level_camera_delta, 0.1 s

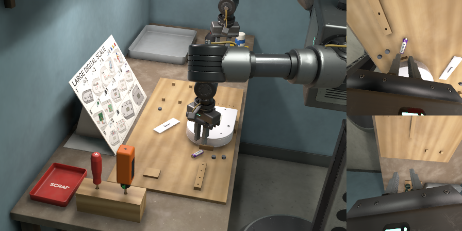R 239 736 1700, -1 99 14, -99 0 -12, 30. L 137 864 1232, 0 100 0, -72 0 69, 21. Base. Camera 936, 3 53 85, 100 -5 0

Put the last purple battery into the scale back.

R500500500 L500519493500502500500 B500500500
